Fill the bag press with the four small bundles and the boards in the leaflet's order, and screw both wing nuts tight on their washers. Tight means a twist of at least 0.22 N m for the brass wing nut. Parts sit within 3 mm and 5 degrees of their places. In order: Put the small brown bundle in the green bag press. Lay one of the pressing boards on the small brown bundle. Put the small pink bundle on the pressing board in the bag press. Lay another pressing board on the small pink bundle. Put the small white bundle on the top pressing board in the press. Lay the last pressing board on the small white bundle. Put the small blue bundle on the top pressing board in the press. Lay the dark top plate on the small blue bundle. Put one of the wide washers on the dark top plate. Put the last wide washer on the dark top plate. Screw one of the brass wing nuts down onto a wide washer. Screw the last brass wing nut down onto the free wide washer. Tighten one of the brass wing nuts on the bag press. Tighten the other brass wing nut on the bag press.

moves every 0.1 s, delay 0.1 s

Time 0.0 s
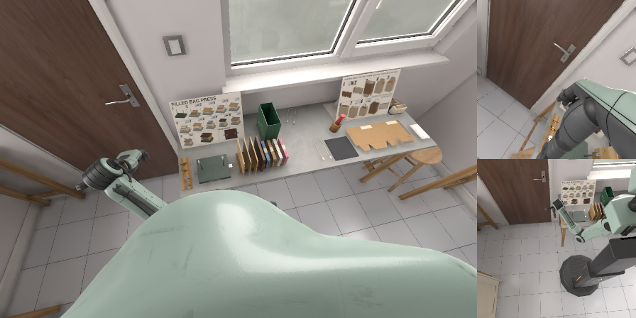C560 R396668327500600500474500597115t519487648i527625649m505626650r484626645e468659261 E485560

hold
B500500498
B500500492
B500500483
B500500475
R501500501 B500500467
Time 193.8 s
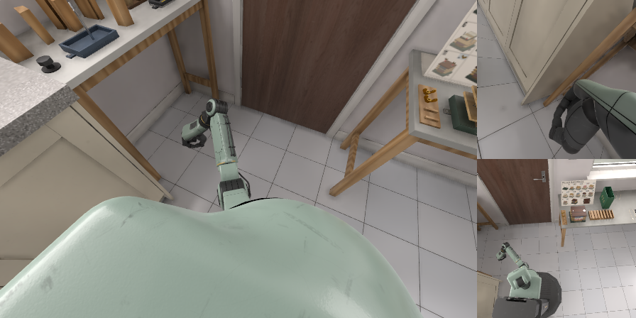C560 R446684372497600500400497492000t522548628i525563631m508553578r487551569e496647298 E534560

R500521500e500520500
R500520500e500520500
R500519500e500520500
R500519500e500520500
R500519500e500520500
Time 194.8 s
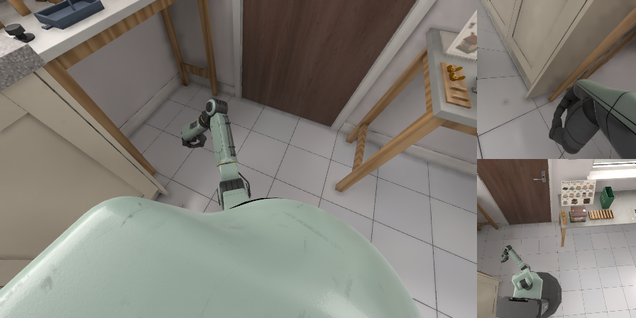C560 R446684372497600500400497492000t522548628i525563631m508553578r487551569e496647298 E534560

R500521500e500521500
R500521500e500521500
R500521500e500521500
R500519500e500521500
R500515500e500520501
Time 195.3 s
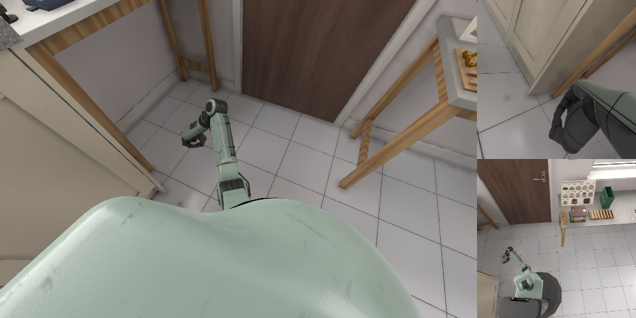C560 R446684372497600500400497492000t522548628i525563631m508553578r487551569e496647298 E534560

R500510500e500516501
R500506500e500509500
hold
R500501500
hold
hold
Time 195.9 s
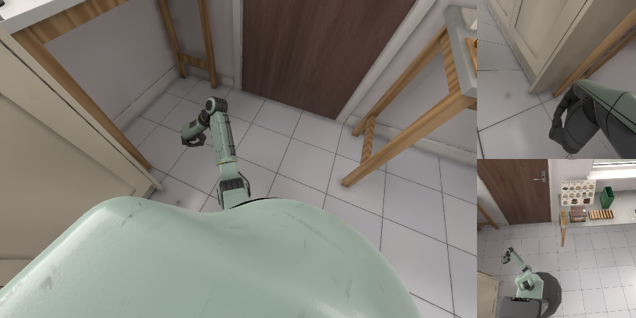C560 R446682372497600500400497492000t522548628i525563631m508553578r487551569e496647298 E534560

hold
R495511490500497500500
R489523479500494501500
R483533469500492502500
R479539464500490502500
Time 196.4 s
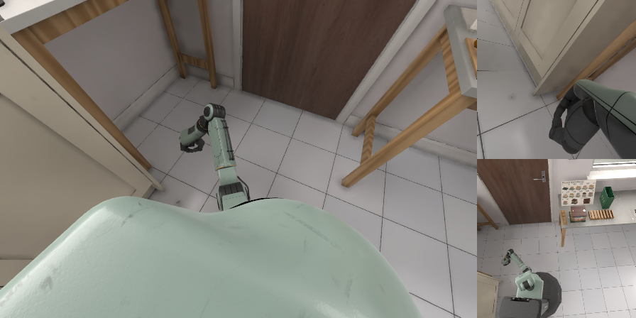C560 R443689366496600499401496486000t522548628i525563631m508553578r487551569e495649295 E534560

R478542462500490501500
R477543463500490501500
R475544465500490500500
R474545468500490500500
R473545471500490500500
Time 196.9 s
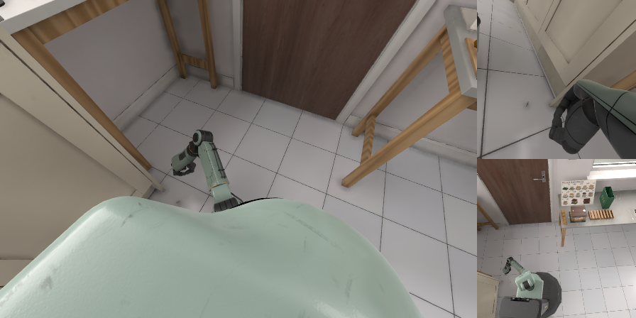C560 R430713345495600498406495467000t522548628i525563631m508553578r487551569e492655282 E534560

R471546472500490500500
R470545473501491500500
R472544475501493499500
R477535480501496500500
R484524486
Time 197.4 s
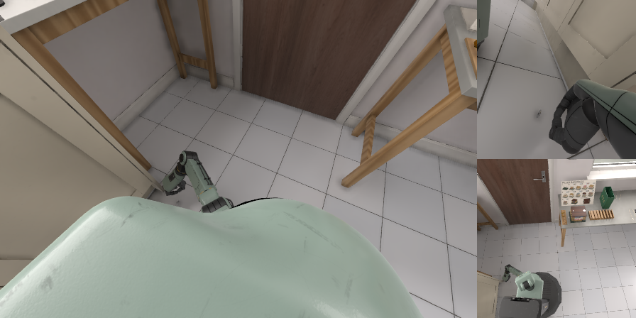C560 R415738330498600498412497452000t522548628i525563631m508553578r487551569e484654282 E534560

R489515491
R493510495
R497505498
R499501499
hold
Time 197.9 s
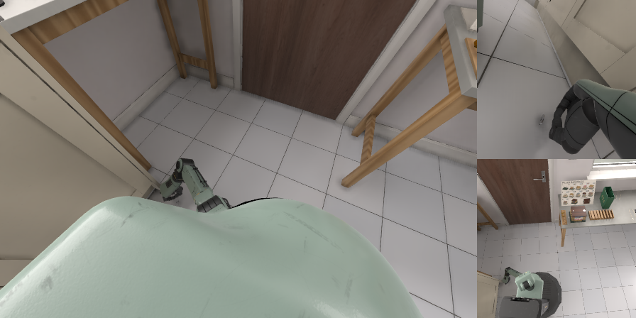C560 R410745327497600498413497452000t522548628i525563631m508553578r487551569e480652282 E534560

hold
hold
R500505499
R501510499
R501513498
R502515498
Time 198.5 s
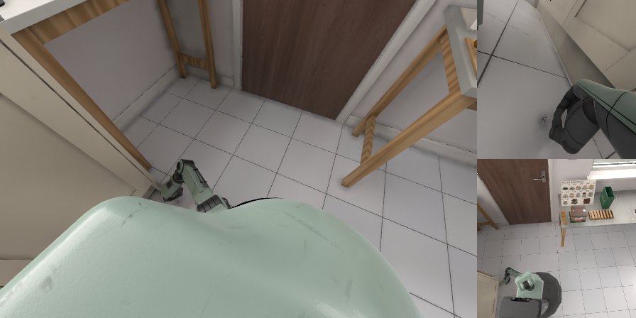C560 R410747326497600498413496452000t522548628i525563631m508553578r487551569e479652283 E534560

R502514497
R503510496
R502504496
R502501496
R502500496
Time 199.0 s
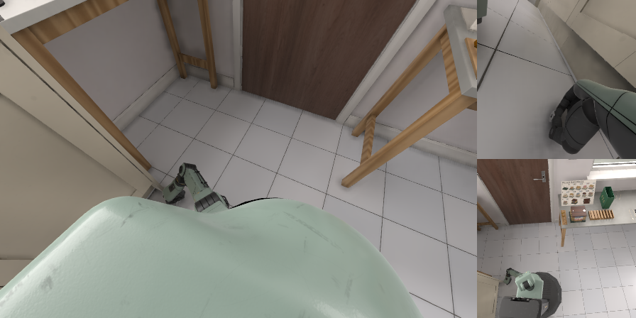C560 R412753324497600498413496452000t522548628i525563631m508553578r487551569e478651285 E534560

R502500496
R501500498
R501500498
R501497498
R501494498
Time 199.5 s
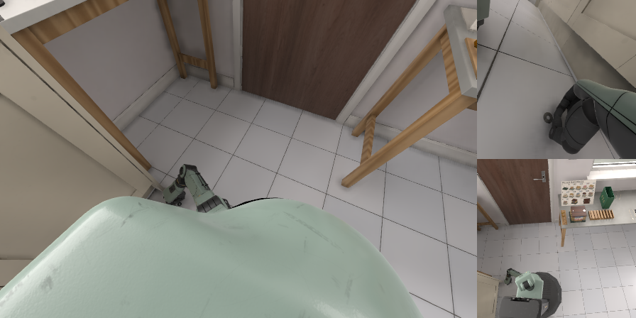C560 R413753322497600498412496452000t522548628i525563631m508553578r487551569e480653281 E534560

R502493497
R502493496
R502496497
hold
hold
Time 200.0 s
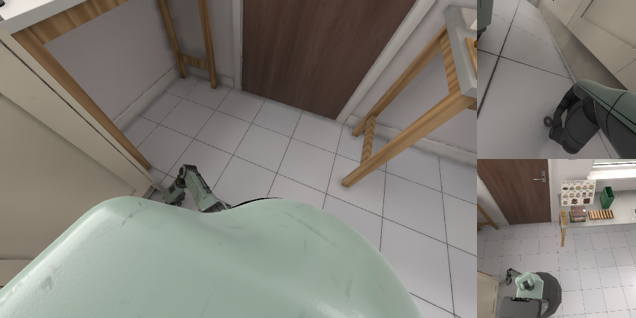C560 R413750321497600499413496452000t522548628i525563631m508553578r487551569e483655278 E534560

hold
hold
R501502499t500501499i500498499m500500501r500499500
R503504497t500494500i499507500m500499504r500498504
R504505496t500487500i498515500m500499509r500497508
R503505497t500485502i498515500m500501506r500498508
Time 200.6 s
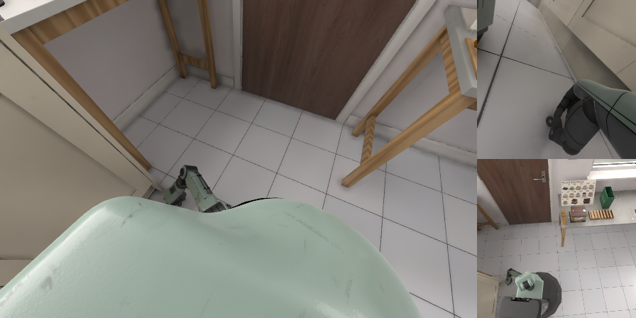C560 R414751320497600498413496452000t522545628i525566630m508552581r487550572e483655278 E534560

R502503498t500489502i499512500m500501505r500499506
Rt500495500i499506500m499500504r500500503
Rt500498499
hold
hold
hold
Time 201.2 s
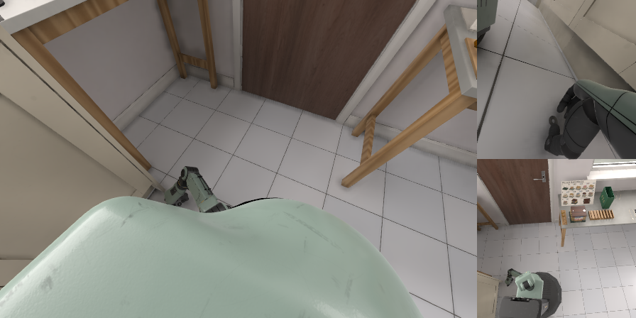C560 R415752320497600498412496452017t522531629i523582631m507552589r487548580e484656277 E534560

R500504500
R499507500
R499507499
R500505500
hold
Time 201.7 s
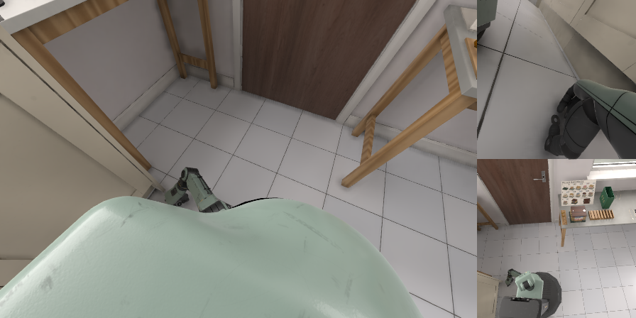C560 R415755319497600498412496452017t522531629i523582631m507552589r487548580e482655279 E534560

R500501500
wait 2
Rt499503500i500497500
Rt500505500i501495500
hold
Rt500503500i501495500
Ri500495500
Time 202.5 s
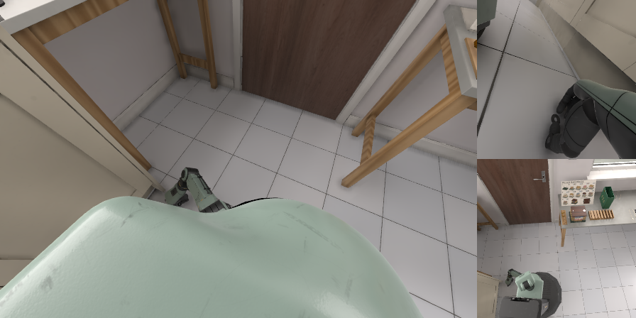C560 R415755320497600498412496452011t523535628i524578630m507552589r487548580e482654279 E534560

Ri500495500
Rt499502500i500495500
Rt500503500i501495500
Rt500499500i500499500
Rt500501499i500498499m500500499r500500499
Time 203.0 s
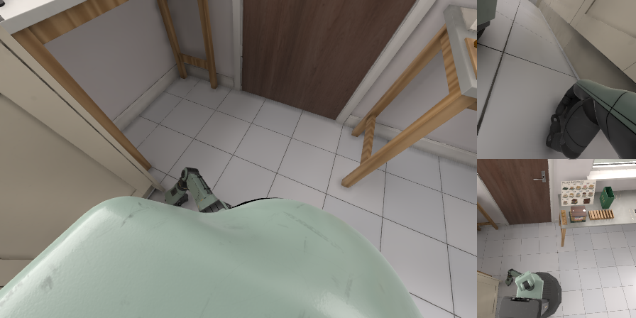C560 R415755320497600498412496452007t522537629i524572631m507552589r487548580e482654279 E534560

Rt500502498i500497498m501500496r500500496
Rt500503499
Rm500500496r500500496
Rm500500496r500500497
R500500500m500500496r500500497
R500499500m500500496r500501497
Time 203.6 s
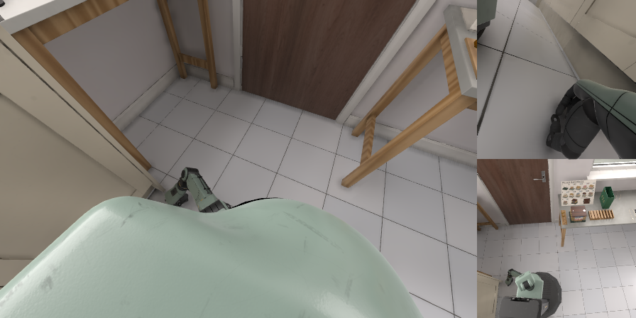C560 R415755320497600498412496452007t522537628i524573630m508552584r487548574e482654279 E534560

R500498500
R500496500
R500495500t500503499m500501499r500501498
R500494500
R500493500
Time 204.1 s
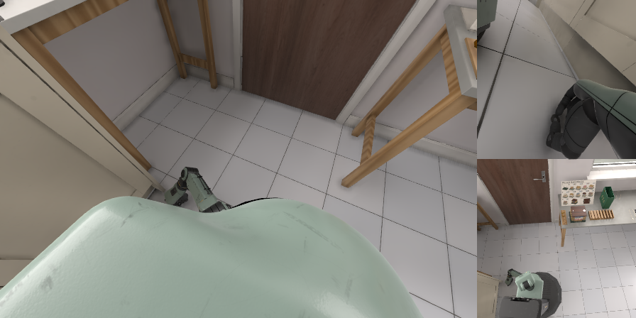C560 R415753320497600498413496452007t522537629i524572630m508553580r487549571e483655278 E534560

R500494500
hold
hold
hold
hold
R505491504500502499500
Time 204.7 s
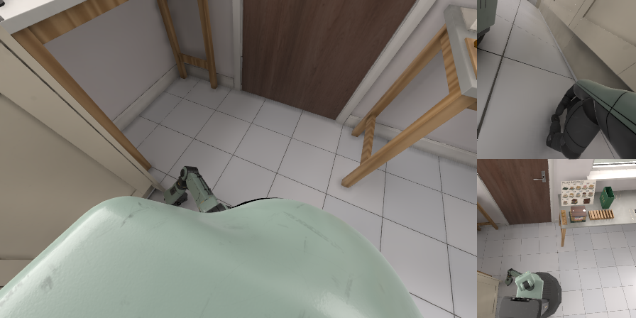C560 R415751320497600498413496452007t522537629i524572630m508553579r487550570e484656277 E534560

R510481510500503499500
R514473514500504500500
R517469517500504500500
R519467518500504500500
R519466519499505500500
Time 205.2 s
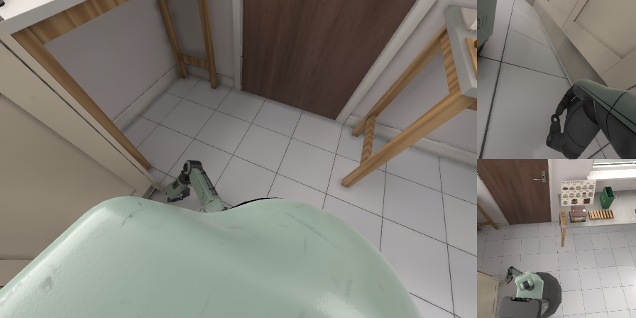C560 R420740325497600499410497457007t522537629i524572630m508553579r487550570e489658273 E534560

R518466521499506500500
R517466523500506499500
R516466525500506499500
R515466528500506499500
R514466529499506499500
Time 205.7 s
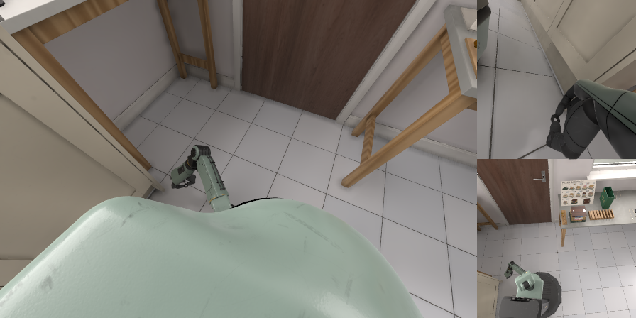C560 R430721337497600499406496467007t522537629i524572630m508553579r487550570e493659274 E534560

R513466530499506500500
R513466530500506500500
R514467530500507499500
R514467530500507499500r500500501
R513467530500506500500i500497499m500500501r500500502
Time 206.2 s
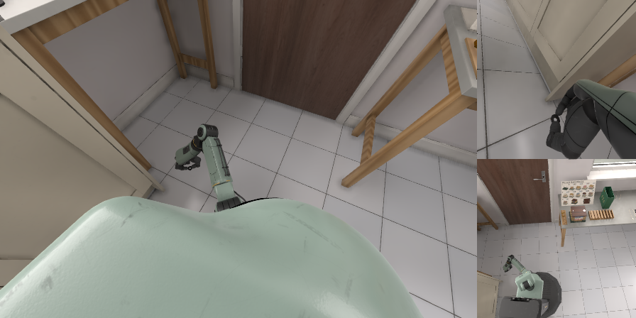C560 R438702354497600499402497479007t522537629i524572630m508553579r487550570e494655284 E534560

R513466530500506500500m500499502
R513468528500506500500r500500502
R510474523500505500500m500500502
R507481516500504499500
R504490509
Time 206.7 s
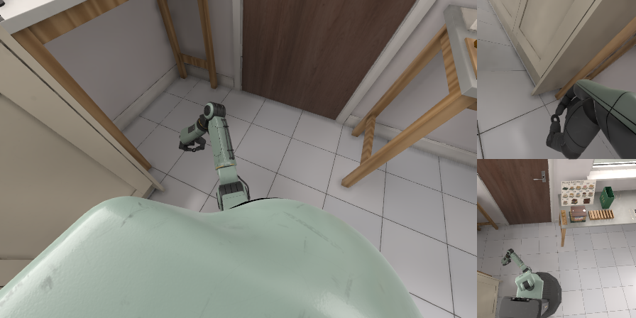C560 R445685369496600499401496490007t522537629i524572631m508553581r487550572e495648296 E534560

hold
hold
hold
hold
R500498500
R500495500e500496499
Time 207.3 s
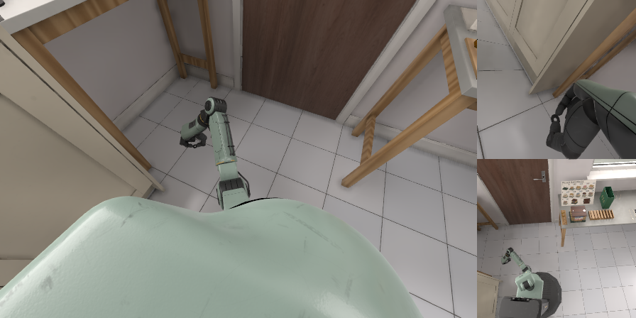C560 R446683371497600500400497492007t522537629i524572631m508553582r487550573e495647298 E534560

R500491500e500491499
R500489500e500488499
R500486500e500486499
R500483500e500483499
R500479500e500481500
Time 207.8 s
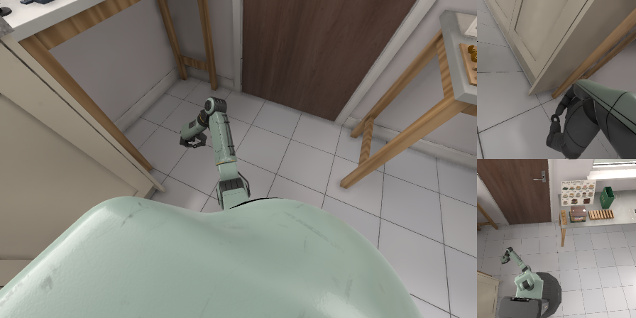C560 R446682371497600500400497492007t522537629i524572631m508553582r487550573e495647298 E534560

R500477500e500480500
R500475500e500480501
R500478500e500480500
R500481500e500480500
R500481500e500480499
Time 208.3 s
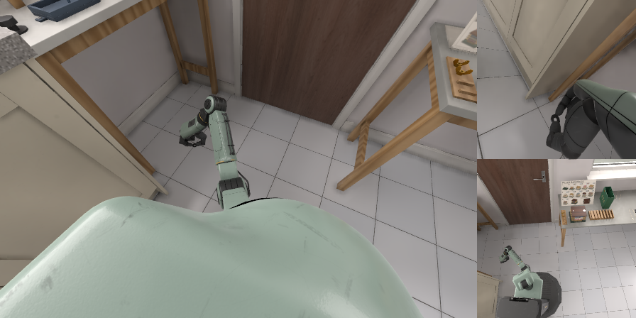C560 R446680371497600500400497492007t522537629i524572631m508553582r487550573e495647298 E534560

R500480500e500480499
R500480500e500480499
R500480500e500480500
R500481500e500481499
R500480500e500481500
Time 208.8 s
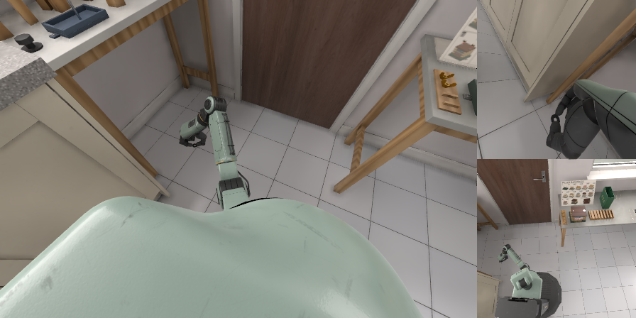C560 R446681371497600500400497492007t522537629i524572631m508553582r487550573e495647298 E534560

R500480500e500481500
R500481500e500481499
R500481500e500481499
R500481500e500481499
R500481500e500481499
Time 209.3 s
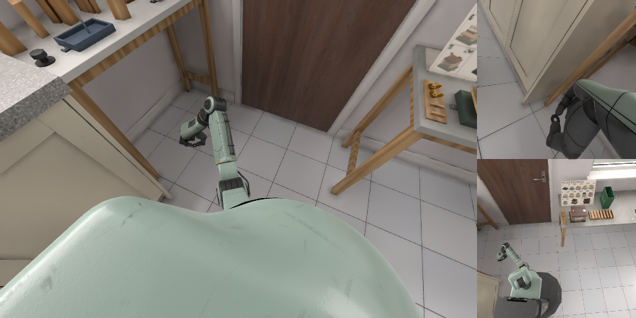C560 R446681371497600500400497492007t522537629i524572631m508553582r487550573e495647298 E534560

R500481500e500481499
R500481500e500481499
R500481500e500481499
R500481500e500481499
R500481500e500481499
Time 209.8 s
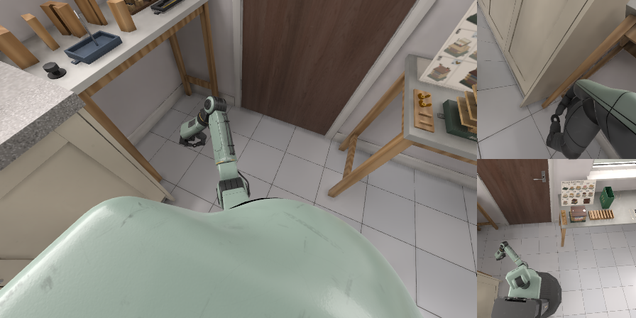C560 R446681371497600500400497492007t522537629i524572631m508553582r487550573e495647298 E534560

R500480500e500481499
R500481500e500481499
R500481500e500481499
R500480500e500481500
R500480500e500481500
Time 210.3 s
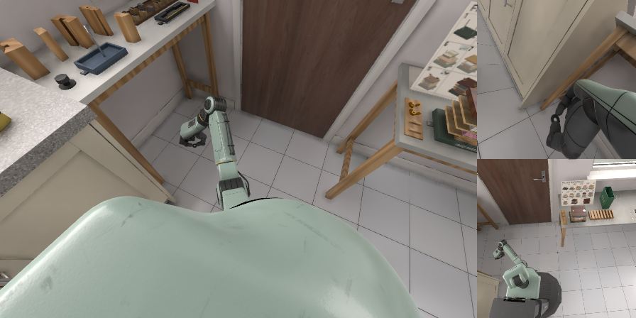C560 R446681371497600500400497492007t522537629i524572631m508553582r487550573e495647298 E534560

R500481500e500481499
R500480500e500481499
R500481500e500481499
R500481500e500481499
R500481500e500481499
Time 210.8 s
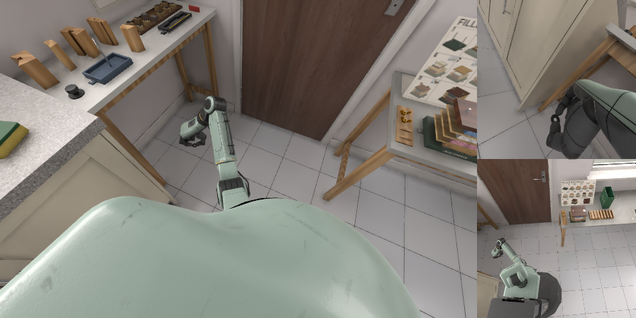C560 R446681371497600500400497492007t522537629i524572631m508553582r487550573e495647298 E534560

R500480500e500481500
R500481500e500481500
R500481500e500481499
R500481500e500481499
R500480500e500481499
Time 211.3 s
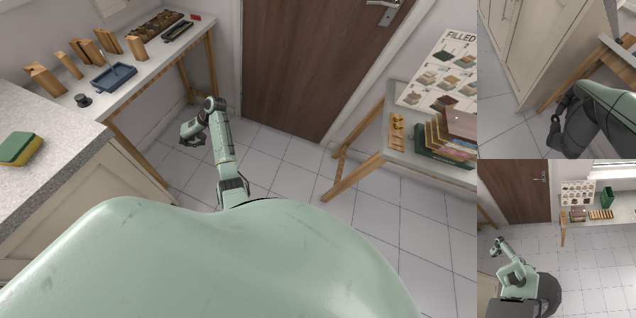C560 R446681371497600500400497492007t522537629i524572631m508553582r487550573e495647298 E534560

R500481500e500481499
R500481500e500481499
R500482500e500481499
R500484500e501481499
R500487500e501482498
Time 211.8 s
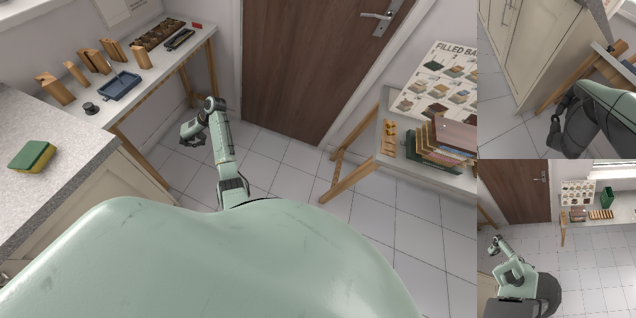C560 R446681371497600500400497492007t522537629i524572631m508553582r487550573e495647298 E534560

R500490500e501487498
R500493500e500493499
hold
hold
hold
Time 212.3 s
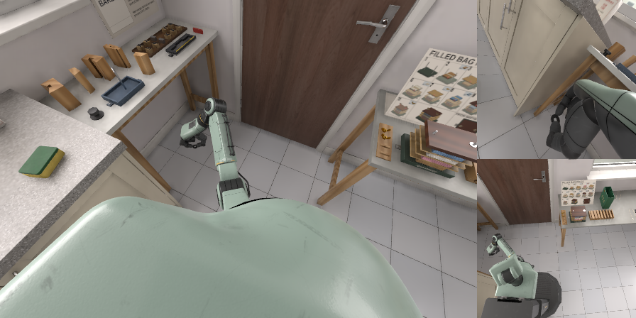C560 R446683371497600500400497492007t522537629i524572631m508553582r487550573e495647298 E534560

R500497500
R500493500e500495500
R500489500e500489499
R500485500e501484499
R500482500e500481499
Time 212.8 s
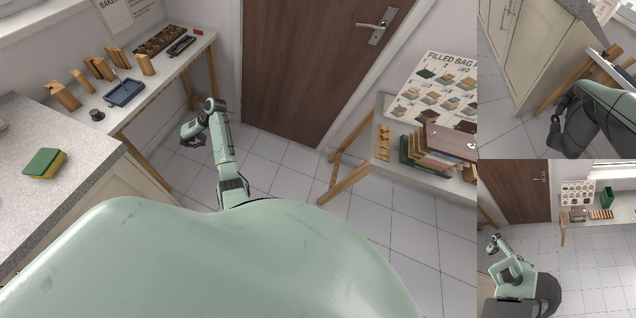C560 R445682371497600500400497492007t522537629i524572631m508553582r487550573e495648298 E534560

R500478500e500480500
R500474500e500480501
R500476500e500480500
R500480500e500480500
R501481500e500481499
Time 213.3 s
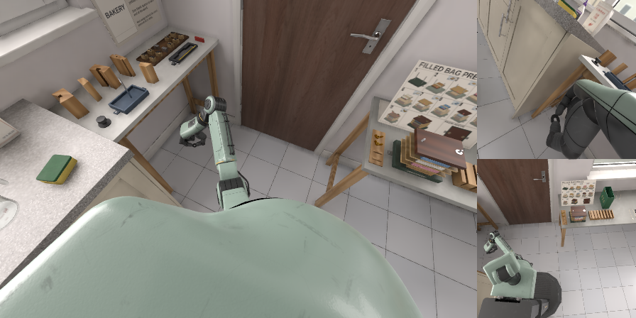C560 R445681371497600500400497492007t522537629i524572631m508553582r487550573e495648298 E534560

R501480500e500481500
R500480500e500481499
R500481500e500481499
R500480500e500481499
R500481500e500481499
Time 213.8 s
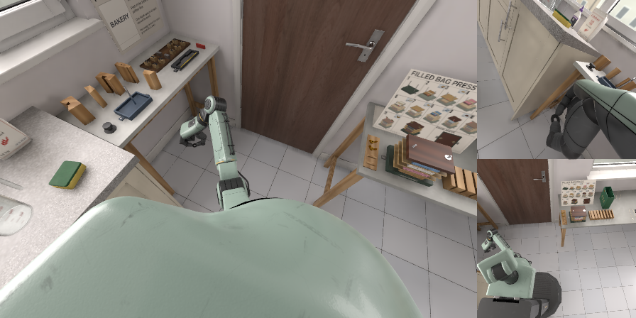C560 R446681371497600500400497492007t522537629i524572631m508553582r487550573e495648298 E534560

R500481500e500481499
R500481500e500481499
R500481500e500481499
R500480500e500481499
R500480500e500481499
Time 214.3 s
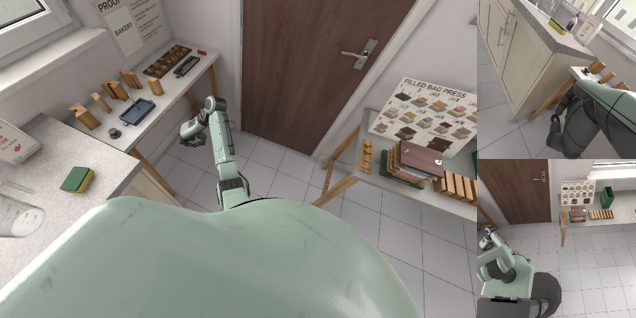C560 R446681371497600500400497492007t522537629i524572631m508553582r487550573e495648298 E534560

R500481500e500481499
R500481500e500481499
R500480500e500481499
R500480500e500481499
R500481500e500481499
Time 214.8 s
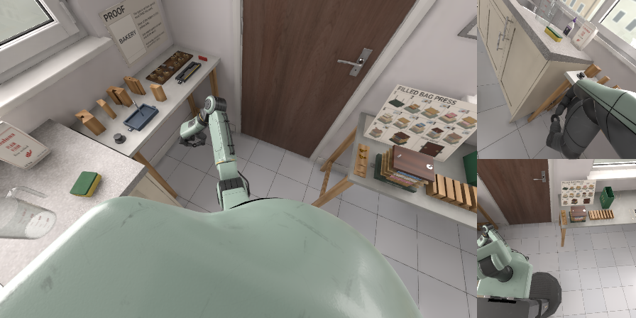C560 R446681371497600500400497492007t522537629i524572631m508553582r487550573e495648298 E534560

R500482500e500481499
R500481500e500481499
R500481500e500481499
R500480499e500481499
R500481499e500481499
